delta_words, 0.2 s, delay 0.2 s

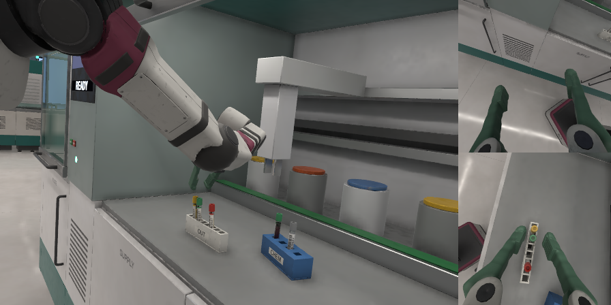R -58 204 944, -32 82 47, 83 0 56, 31. L -814 168 950, 59 63 50, 80 -41 -44, 100. Camera 360, 1 12 99, 100 -9 0

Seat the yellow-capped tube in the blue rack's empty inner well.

R left 1 down 7 away 3 tipaway 0 L right 0
